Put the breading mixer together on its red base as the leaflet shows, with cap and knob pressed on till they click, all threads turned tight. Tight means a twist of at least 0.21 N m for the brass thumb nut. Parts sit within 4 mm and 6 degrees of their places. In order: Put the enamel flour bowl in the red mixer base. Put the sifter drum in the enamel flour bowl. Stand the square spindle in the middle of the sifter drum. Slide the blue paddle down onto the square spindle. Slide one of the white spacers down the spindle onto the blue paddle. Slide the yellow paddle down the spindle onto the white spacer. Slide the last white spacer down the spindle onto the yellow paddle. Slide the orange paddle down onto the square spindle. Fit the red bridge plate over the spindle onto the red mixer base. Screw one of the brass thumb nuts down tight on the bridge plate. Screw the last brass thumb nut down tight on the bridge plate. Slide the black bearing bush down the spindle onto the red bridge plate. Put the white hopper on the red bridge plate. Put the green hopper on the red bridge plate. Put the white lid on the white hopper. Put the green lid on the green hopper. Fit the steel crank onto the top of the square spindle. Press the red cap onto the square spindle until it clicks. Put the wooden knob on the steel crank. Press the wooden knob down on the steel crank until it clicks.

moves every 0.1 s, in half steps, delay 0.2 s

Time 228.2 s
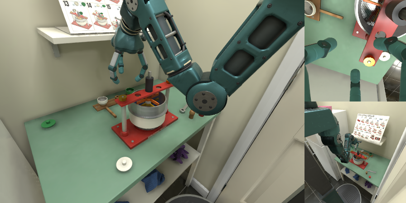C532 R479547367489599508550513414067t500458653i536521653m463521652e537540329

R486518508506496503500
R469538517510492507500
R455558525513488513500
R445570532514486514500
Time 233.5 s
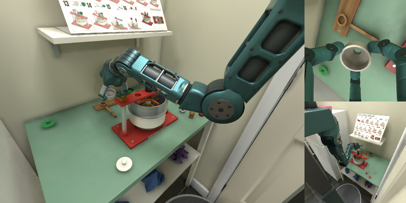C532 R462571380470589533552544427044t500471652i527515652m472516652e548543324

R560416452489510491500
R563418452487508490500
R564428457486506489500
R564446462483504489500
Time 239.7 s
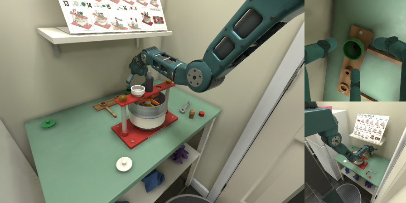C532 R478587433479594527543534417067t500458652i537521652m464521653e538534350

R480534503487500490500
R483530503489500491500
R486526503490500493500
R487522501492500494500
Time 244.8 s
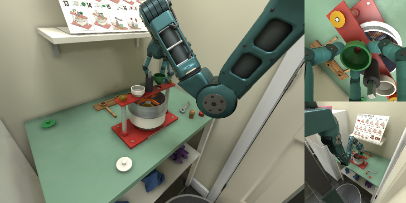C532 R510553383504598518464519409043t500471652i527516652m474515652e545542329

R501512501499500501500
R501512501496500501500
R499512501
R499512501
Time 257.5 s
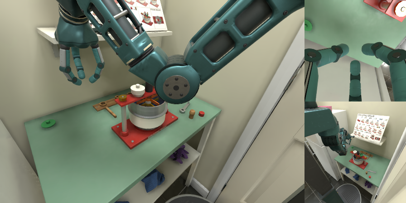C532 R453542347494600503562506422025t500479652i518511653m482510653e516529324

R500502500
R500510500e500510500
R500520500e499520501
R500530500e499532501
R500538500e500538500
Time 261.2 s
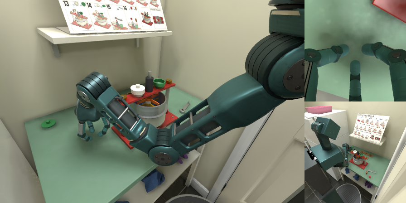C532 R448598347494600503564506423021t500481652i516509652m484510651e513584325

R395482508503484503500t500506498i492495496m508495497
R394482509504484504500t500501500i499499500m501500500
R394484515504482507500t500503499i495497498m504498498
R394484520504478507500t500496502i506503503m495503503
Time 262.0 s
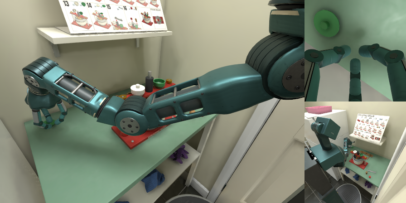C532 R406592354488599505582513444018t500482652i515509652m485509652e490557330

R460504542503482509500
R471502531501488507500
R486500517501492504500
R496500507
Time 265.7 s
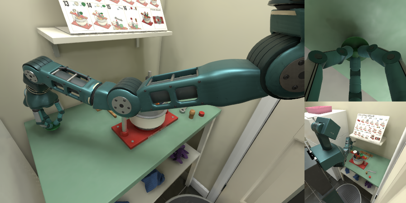C532 R409595355500600501588501453008t500487652i512507653m491505652e489554332

R596488467508536500500
R602492473508536500500i484490490m514492491
R605498484507536501500i484490490
R600502494506534503500
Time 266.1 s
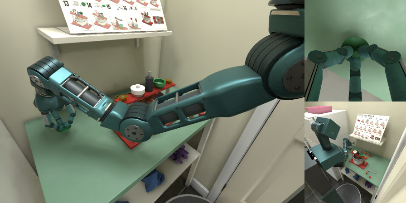C532 R427592348499600507576505435007t500487652i512507652m491505652e499571325

R593506501503532503500
R579506504503526503500i484489490
R562506503501522501500i484489490
R541504502503514500500i484489490
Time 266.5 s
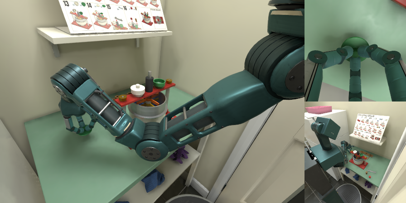C532 R447592347497599511558510419007t500487652i512507652m491505652e509581322

R518502502501508499500i484489490
Rt500511495i486490492m512493493
Rt500509495i489492493m509495494
R501500501i489491493
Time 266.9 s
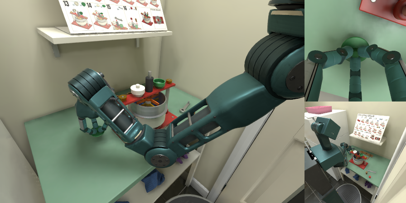C532 R454593347497599512551512415007t500487652i512507652m491505652e512584322

Ri489491493
Ri489491493
Rt500510496i489491493
Ri489491493
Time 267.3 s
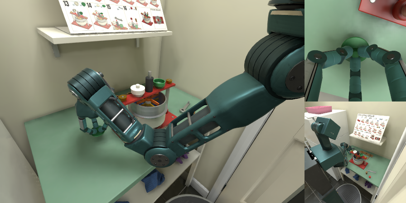C532 R454593348498599512550512414008t500487652i512507652m491505652e512584322

R500496500i489491493
R500488500i489491493e500488500
R500480500i489491493e503478500
R500472500i489491493e503470500
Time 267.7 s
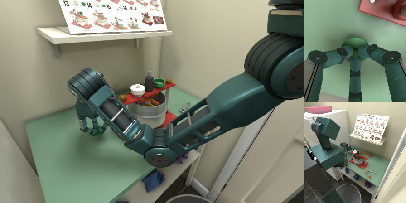C532 R454592348498599512551511414008t500487653i512507652m491505652e511583322

R500464500i489491493m509494495e500464500
R500456500i489491493e497458500
R500448500i489491493e496454501
R500448500i489491493e496454501
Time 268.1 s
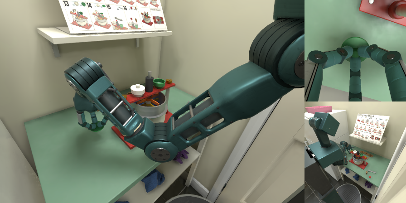C532 R454584348498599512551512414008t500487653i512507652m491505652e511575322

R500450500i489491493e497454500
R500456500i489491493e500456500
R500458500i489491493e500458500
R500460500i489490493e503460500
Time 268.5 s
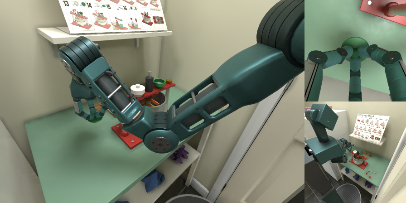C532 R454574348498599512550512414008t500487653i512507652m491505652e511566322

R500458500i489490493e501458501
R500456500i489490493e500456500
R500458500i489490493e500458500
R500456500i489490493e500458500
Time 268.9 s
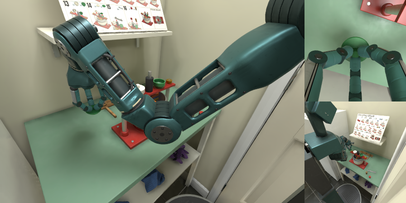C532 R454565348498599512551512414008t500487653i512507652m491505652e511557322

R500458500i489490493e500458500
R500458500t501510495i489490493e501458501
R500458500i489490493e501458501
R500456500i489490493m509495495e501458501
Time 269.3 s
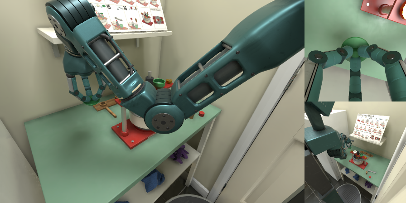C532 R454556348498599512551512414008t500487653i512507652m491505652e511548322

R501456501t501510495i489490493e500458500
R501458501t501510495i489490493e501458501
R500458500t501510495i489490493e500458500
R500460500t501510495i489490493e501460499
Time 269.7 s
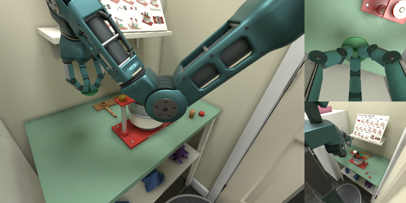C532 R454547348498599512551512414008t500487653i512507652m491505652e511539322

R500458500t501510495i489490493e500460500
R500458500i489490493e500458500
R500456500i489490493e500456500
R500456500i489490493e500456500
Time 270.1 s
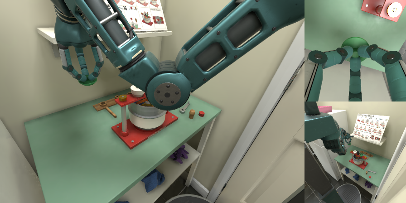C532 R454538348498599512551512414008t500487653i512507652m491505652e511530322

R500458500i489490493e500458500
R500460500t501511495i489490493m508495496e503460500
R500458500t501511495i489490493e501458501
R500458500t501511495i489490493e501458501
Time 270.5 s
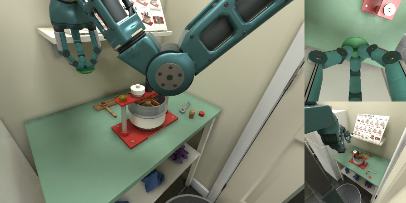C532 R454530348498599512551512414008t500487653i512507652m491505652e511521322

R500462500i489490492e503460500
R500470500i489490492e508464500
R501480499i489490492e506476500
R501490499t501511495i489490493e503490500
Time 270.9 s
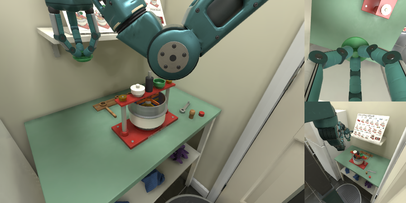C532 R454522348498599512551512415008t500487653i512507652m491505652e511512322

R500496500i489490493
Rt501511494i489490493
Rt501511494i489490493
Rt501511494i489490492
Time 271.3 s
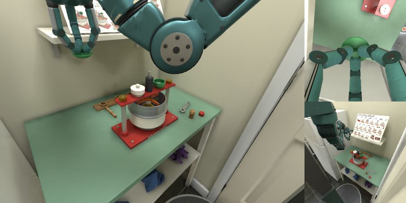C532 R454521348498599512551512415008t500487653i512507652m491505652e512511322

Rt501510495i489489493
R511502509500504500500t501510495i489489493
R528506523499512501500t501510495i489490493
R548510540499520504500t501510495i489489493
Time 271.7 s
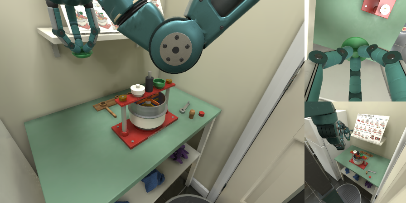C532 R455521348498599512550512414008t500487652i512507652m491505652e512511322

R565514554499528504500t501510495i489489493
R577516564499534504500i489489492
R581518566499536504500i489489492
R581518566499536504500t501511494i488489492m509495495
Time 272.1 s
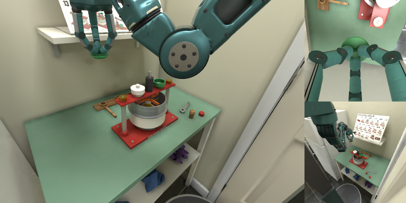C532 R467524358497599511532512406008t500487652i512507652m491505652e519516326

R579518566497536503500t501512493i487488491m511494493
R579520566497536503500t501513494i486488491m512493493
R580522564497536503500t501513493i485487490m513493492
R579526560497536503500t501513493i485487490
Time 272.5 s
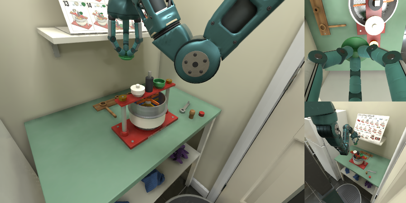C532 R484528372497599510506510401008t500487652i512507652m491505652e529520332

R576530552497536503500t501514492i485487489
R569536542497536500500t501514493i485487489
R561544527493534499500t501510495i490490493m508496496
R549550510492532497500t501510495i489489493m508495495
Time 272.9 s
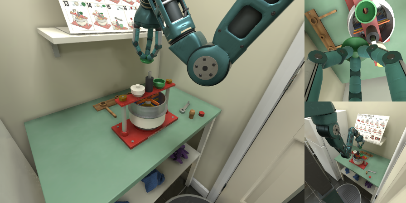C532 R502535384497600507477507403007t500487652i512507652m491505652e538523335

R534552495492526497500t501511495i489489493m508496496
R523546486494520497500t501511495i489489493
R517538486494514497500t501511495i489489493
R510524490496510499500t501511495i489489493
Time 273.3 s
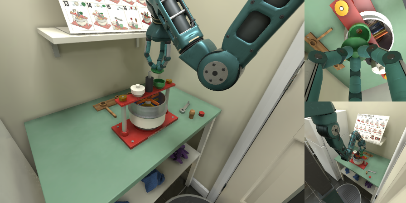C532 R508544383499600502461502408008t500487652i512507652m491505652e544525333

Rt501511495i489489493
Rt501511494i489489492
Rt501511494i489489492
Rt501511494i488489492
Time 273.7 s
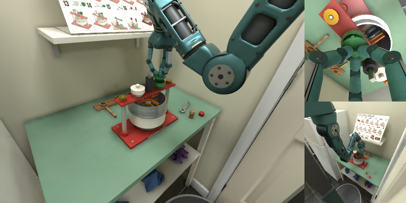C532 R509548382500600500457500410008t500487653i512507652m491505652e546526332

R500502500t501511495i489489493
R500506503501500499500t501511495i489489493
R500510503t501511495i489489493
R500512503501500499500t501511494i489489492
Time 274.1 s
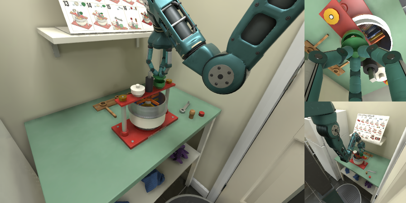C532 R509548382500600501457501410008t500487652i512507652m491505652e546526332

R500512503501500499500t501511494i488489492
R500510503501500499500t501511494i488489492
R500510503t501511495i489489493
R500512500t501511495i489489493
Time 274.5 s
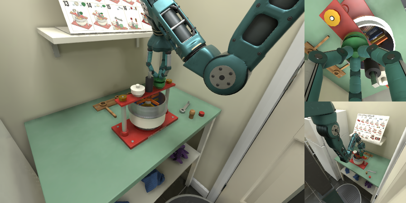C532 R509551383501600502457502410008t500487652i512507652m491505652e546526331

R500512500t501511495i488489493
R500510500t501511494i488489492
R500506500t501511494i488489492
Rt501511494i489489492
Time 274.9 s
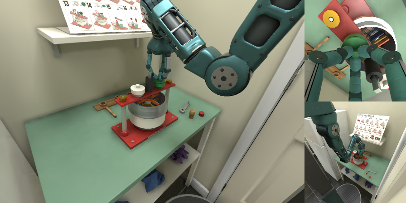C532 R509553383501600502457502410008t500487653i512507652m491505652e547526330

Rt501512494i488488492m509495495
Rt501513493i486487490m511494493
Rt501509496i491491494m508496496
R500500500t500502499i498498499m502499499
Rt500499500i501500500m499500500
Rt500499500i501501500m498501500
R500494500t500498500i502501500m498501500
R500480500t500498500i502501500m498501500
R506468506t500493499i506503500m493504500
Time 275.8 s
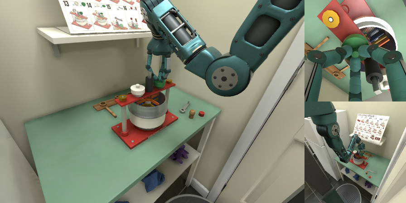C532 R509553383501600502457502410012t500485653i514508653m489506652e547526331

R520472517t500495500i505503500
R541486533i503502500
R565504551500498500500t500499500
R580518562
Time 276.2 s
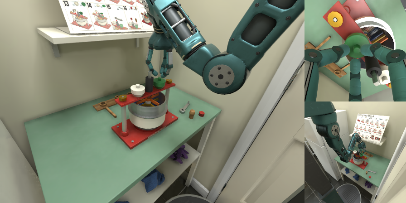C532 R512548385501600502457502410024t500479653i518510653m483510652e547526333

R584532566500498500500
R583548564
R577562559501496499500
R570574552
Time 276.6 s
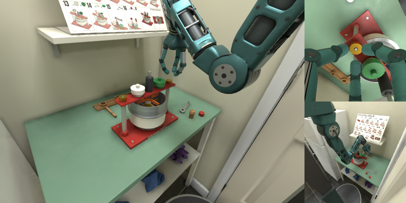C532 R528552398501600501459501409025t500479652i518511653m482510652e554527334

R566582547501496501500
R562586546501496501500
R558590544501496501500
R552588541500496500500
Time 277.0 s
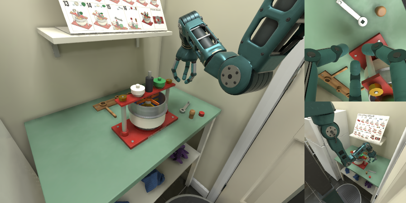C532 R544570410500600500461501408025t500479652i518511653m482510652e559528333

R545578534500496500500
R537564529501496499500
R525548523
R518532516500498500500
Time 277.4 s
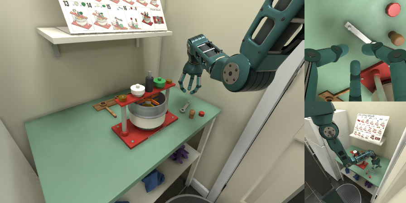C532 R554586418500600499464500407025t500479652i518511653m482510652e560527337

R510516507
hold
hold
hold
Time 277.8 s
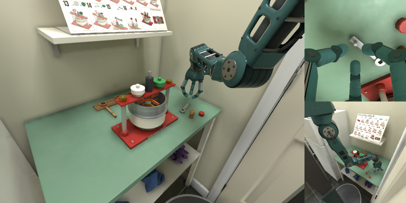C532 R557591420500600499465499406025t500479652i518511653m482510652e561526339

R497516500503498500500
R497532500
R499540499
R499536501
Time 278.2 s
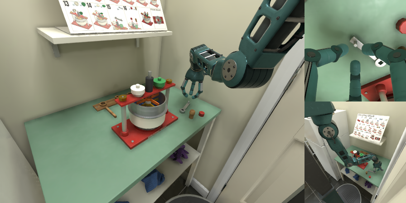C532 R556593420500600500465500406025t500479652i518511653m482510652e561526338

R500530500
R500524500
R500514500
hold
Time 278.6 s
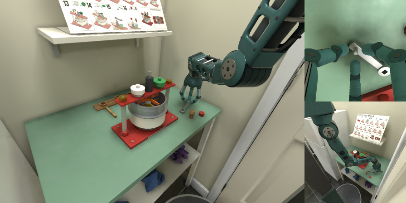C532 R556600420500600500465500406025t500479652i518511653m482510652e560526340

hold
Rt500503500i497499500m502499500
Rt500505500i496497500m504498500
Rt500505500
Rt500505500i495497500m504498500
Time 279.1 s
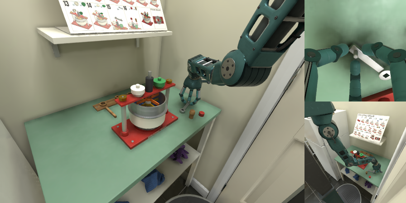C532 R556601420500600501465501406021t500481652i516509653m484509652e560526340

Rt500505500i495497500m504498500
Rt500505500i495497500m504498500
Rt500505500i495497500m504497500
Rt500505500i499499499m501500500
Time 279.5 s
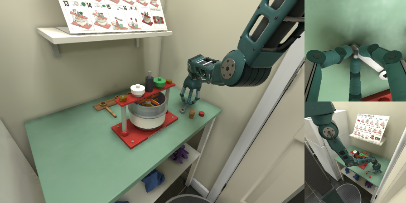C532 R556601420500600501465501406011t500487652i512507653m487507653e560526340

Rt500501500i497498499m502499499
Rt500506497i490494494m509495495
Rt500511493i482490489m517490490
Rt500515490i477487484m522487485
Rt500514491
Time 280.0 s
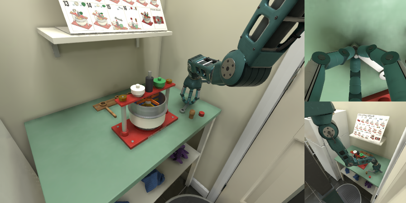C532 R556601420500600501465500406007t500491652i511507654m488507653e560526340

R504498504500506500500i480488487m518490488
R510496507500516500500
R513496510500520500500t500512493
R510498510500522500500
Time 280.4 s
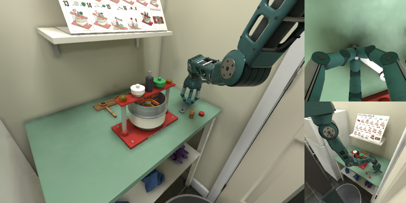C532 R557601420500600500463500407002t500493651i509505652m491505651e560526341

R510500510500524500500
R510500510500524500500
R511498511500522500500
R513498510499522499500
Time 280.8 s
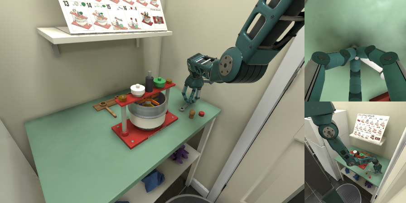C532 R559601422500600500448500415002t500493651i509505652m491505651e560525345

R511500511500524500500
R511500511500524500500
R511500511501522499500
R511500509501520499500
